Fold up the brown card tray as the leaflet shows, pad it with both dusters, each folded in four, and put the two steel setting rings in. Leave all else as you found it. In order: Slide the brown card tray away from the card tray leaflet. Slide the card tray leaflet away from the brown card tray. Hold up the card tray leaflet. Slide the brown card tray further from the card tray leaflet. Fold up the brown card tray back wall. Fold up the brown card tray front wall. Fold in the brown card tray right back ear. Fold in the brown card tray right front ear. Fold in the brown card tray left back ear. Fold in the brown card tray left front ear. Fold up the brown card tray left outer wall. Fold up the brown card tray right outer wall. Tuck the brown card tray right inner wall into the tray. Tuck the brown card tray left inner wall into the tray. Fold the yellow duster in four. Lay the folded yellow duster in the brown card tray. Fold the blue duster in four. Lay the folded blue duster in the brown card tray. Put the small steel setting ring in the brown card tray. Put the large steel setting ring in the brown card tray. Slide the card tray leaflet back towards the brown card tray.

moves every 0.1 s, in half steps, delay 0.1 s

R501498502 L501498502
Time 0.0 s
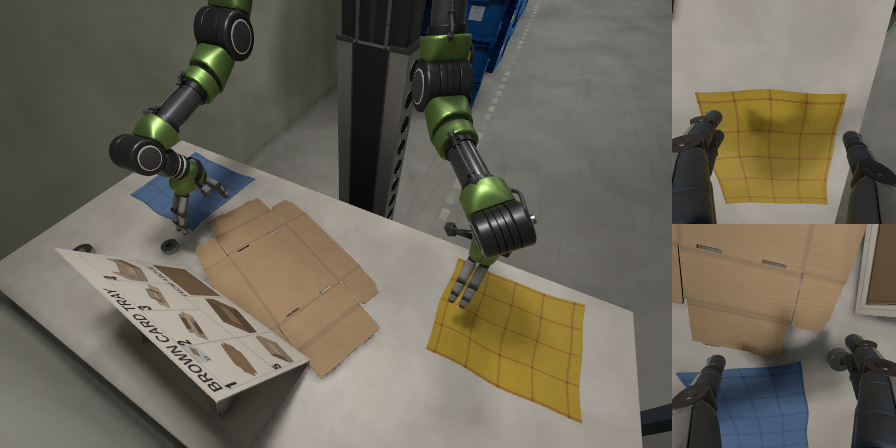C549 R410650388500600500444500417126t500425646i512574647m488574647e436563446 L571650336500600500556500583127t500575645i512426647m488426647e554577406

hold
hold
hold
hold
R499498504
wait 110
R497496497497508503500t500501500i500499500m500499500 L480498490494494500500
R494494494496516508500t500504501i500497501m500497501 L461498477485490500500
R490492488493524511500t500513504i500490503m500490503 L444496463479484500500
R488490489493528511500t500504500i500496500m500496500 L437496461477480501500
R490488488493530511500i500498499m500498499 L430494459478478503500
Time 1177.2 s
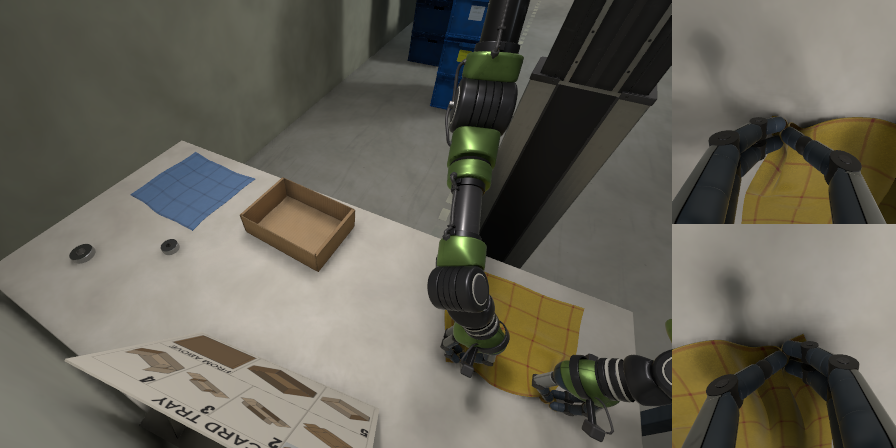C549 R563671299500600499412500548000t500494642i512507645m488507645e568578383 L601671279500600499411500546000t500506643i512493644m488493645e658584340

R495474512485500507500 L506474506483498499500
R494470514484498509500 L508470506481500500500
R494472514484498509500m500494498 L509472508481500500500t500494497
R495474512486498509500t500506497 L509474508479500500500t500493497
R495478512486500509500i500494498 L508476506480498502500
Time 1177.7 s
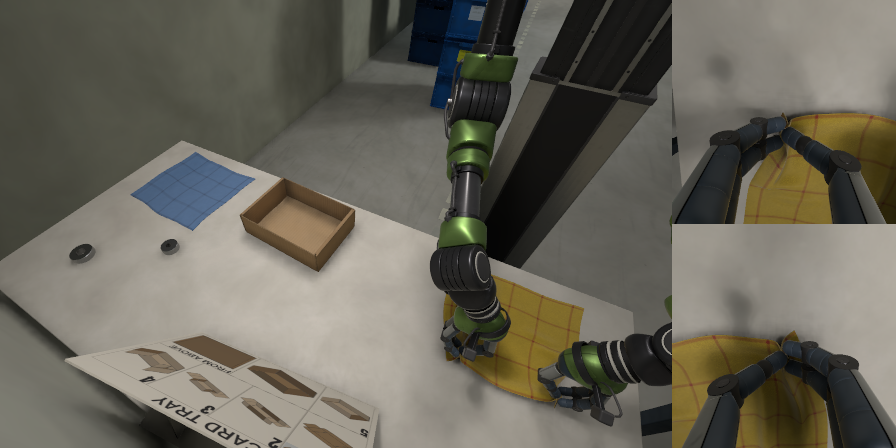C549 R561666301494599488412500548000t500495643i512507645m488507645e571582395 L602665279500599486411507545000t500506643i512493645m488493645e663585349

R498478513486500509500 L509478508480500502500
R499480515482500510500 L509480510478500505500i500506498
R501480516478500511500t500507497 L510482512477500507500
R502482518475500514500 L512482513474498510500
R502484518475500514500 L512484513474498510500m500507498
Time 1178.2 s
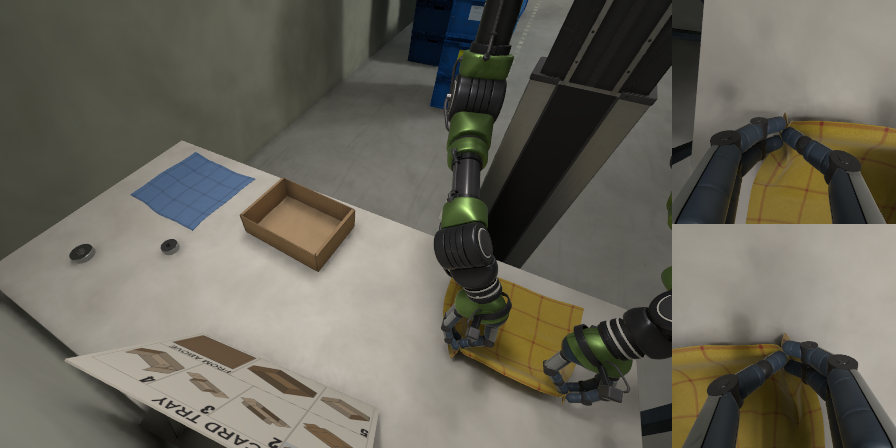C549 R561661304487596475412500548000t500494643i512507645m488507645e574585407 L604661281497595470410510543000t500506643i512493645m488493645e670586359

R502486520475500514500m500494498 L513484515474498510500
R504486520475500514500 L513486515475500512500
R507488521475500514500 L514488517473500513500i500507498m500507497
R507488521473500515500 L516488518473500513500t500492497
R507490523473500515500 L517490520473500513500i500507497
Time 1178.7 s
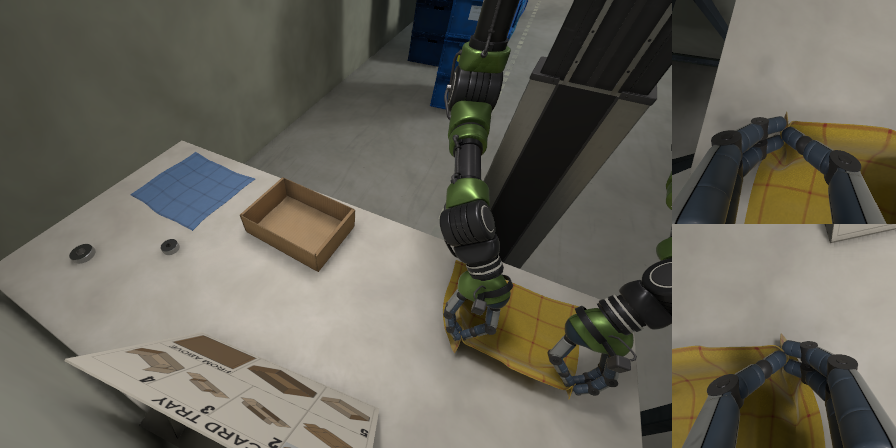C549 R561658307478589459412500547000t500494643i512507645m488506645e577586418 L606658283490588453409511541000t500507643i512494645m488493646e677585368

R508490525473500515500 L517490520473498513500
R510492524475500514500 L517494522473498513500t500491496
R510494524475500514500 L517494520475498512500
R506496519482500510500 L513496515480500509500
R502500514489500506500 L509498508
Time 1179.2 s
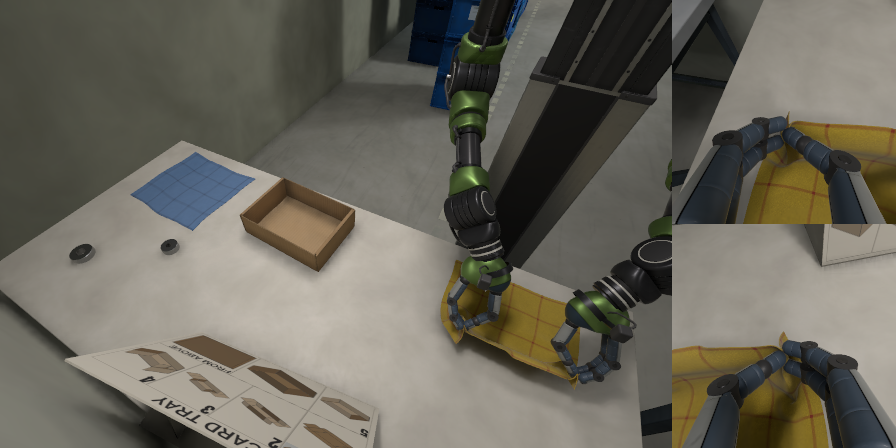C549 R563656311469576442412500547000t500493643i512507645m488506645e580585432 L609656287482575436408510538000t500507644i512494645m488493646e686582379

R499500504
hold
hold
hold
hold
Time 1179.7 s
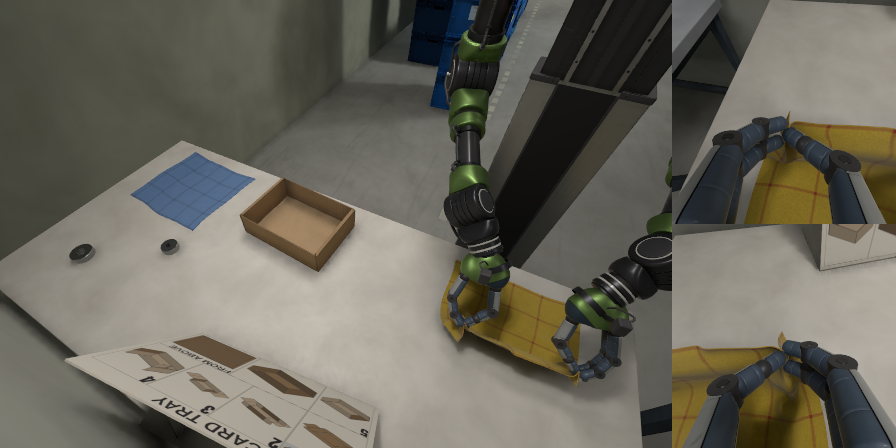C549 R563656312469574441412500547000t500493643i512507645m488506645e580585433 L610656288481573435408510538000t500507644i512494645m488493646e687582380

hold
hold
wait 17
B497501500
B486501500
B470500500
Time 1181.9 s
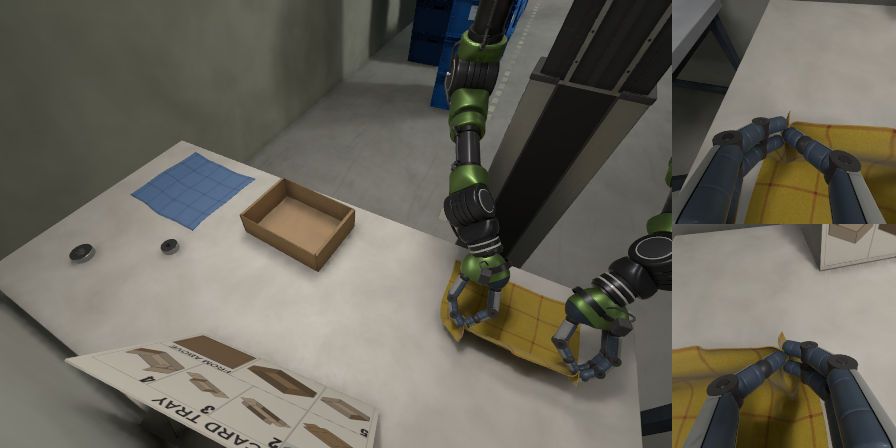C549 R563656312469574441412501547000t500493643i512507645m488506645e582585434 L610656288482573435408510538000t500507644i512494645m488493646e688582381

B456500500
B447500500
B445500499
B451500499
B463500500
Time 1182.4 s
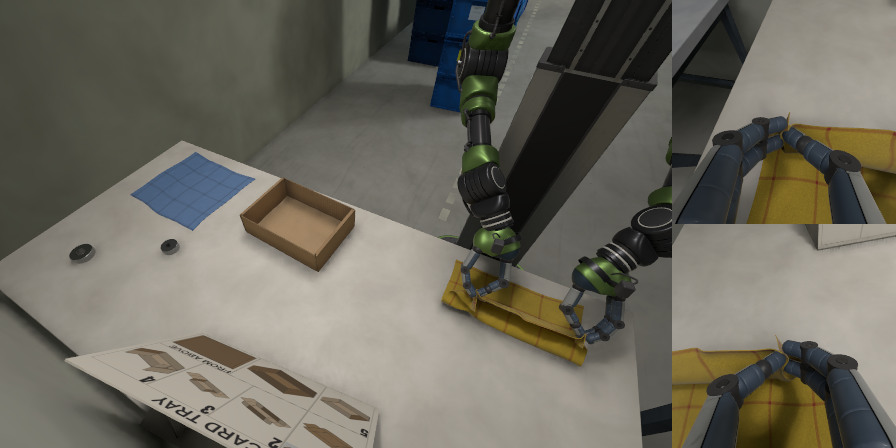C549 R578656334468574440412500547000t500493643i512507645m488506645e596585456 L625655310481573434408510538000t500507644i512494645m488493646e703582402

B480500500
R490508488
hold
hold
hold
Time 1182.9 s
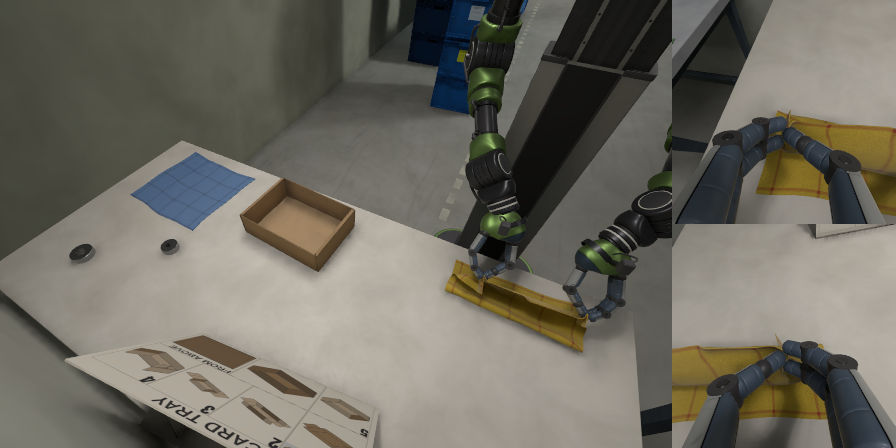C549 R581657338469574441412501547000t500493643i512507645m488506645e599585459 L628656314481573435408510538000t500507644i512494645m488493646e705582406

hold
hold
hold
hold
hold
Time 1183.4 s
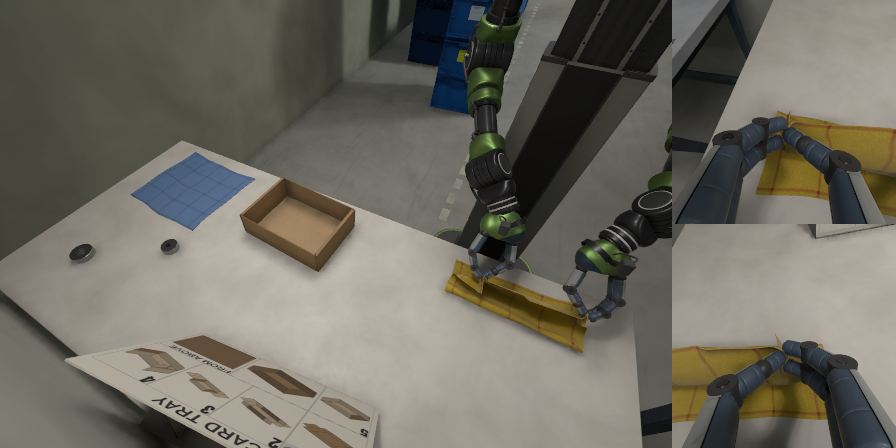C549 R582656339469574440412500547000t500493643i512507645m488506645e599585460 L628656315481573434408510538000t500507644i512495645m488493646e705582406

hold
hold
hold
R501498504 L501498504
hold
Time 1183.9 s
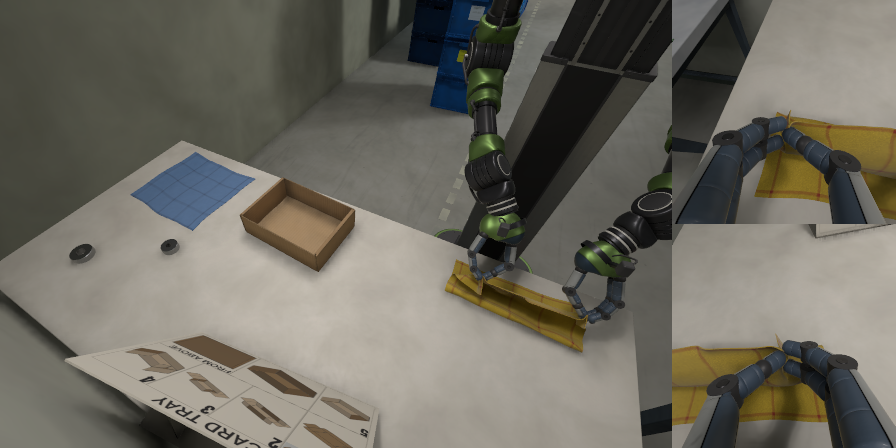C549 R581656339469574441412500547000t500493643i512507645m488506645e599585460 L628656314481573435408510538000t500507644i512495645m488493646e705582406

hold
R500500500
hold
L502500499
hold
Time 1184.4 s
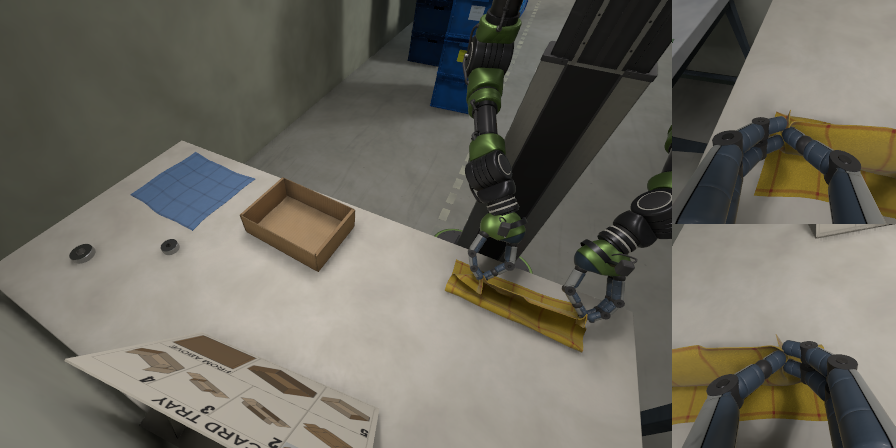C549 R582656339469574441412500547000t500493643i512507645m488506645e599585460 L628656315481573435408510538000t500507644i512494645m488493646e706582406

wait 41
R498500501498500501500 L503502501500500500500
R499504503494500502500 L503504501495502504500
R499508504491500505500 L504508505492502507500
R502512508486498509500 L504512507487504511500
R501514510484498509500 L507514508485504511500
R501516510480500510500 L507516510481504512500
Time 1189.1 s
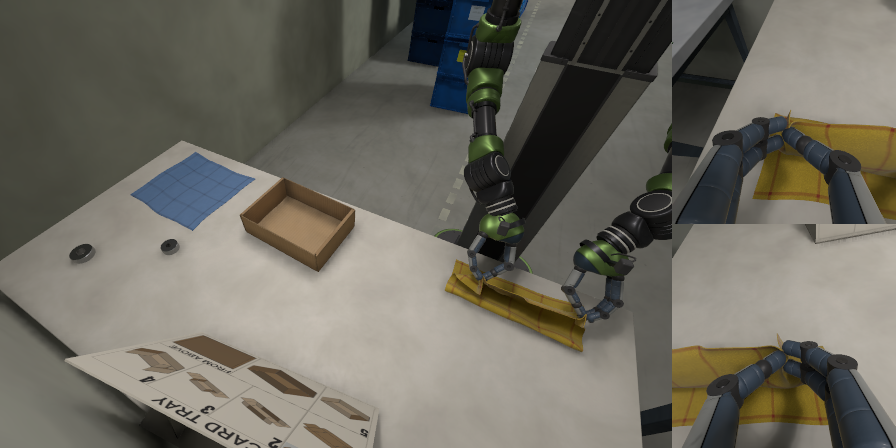C549 R582657339467569436411501546000t500493643i512507645m488506645e599585461 L628657315477569431408508539000t500507644i512495645m488493646e706581408

R499518511478500511500 L507516510480504515500
R499518511477500514500 L507518510478504515500
R499520511475498514500 L509520510478506515500
R499520511475498514500 L509522510478506515500
R497520511475500514500 L509520510476506518500
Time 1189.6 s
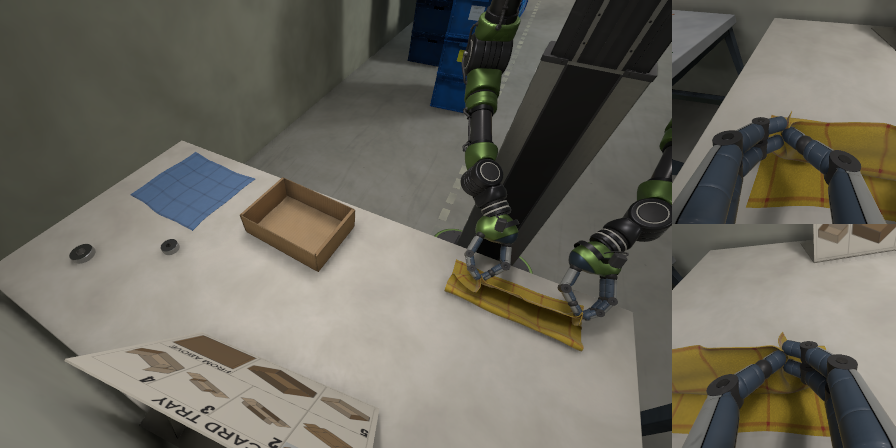C549 R582661341462554425411501545000t500493643i512507645m488506645e599585463 L629661317467554423409505542000t500507644i512495645m488493646e707581409

R497520511475500514500 L509520508476504518500
R499520511477500514500 L509518508478504515500
R499518509478500511500 L506518506480504515500
R499516509480500510500 L506516506481504514500
R496514508482500510500 L506514505483502512500
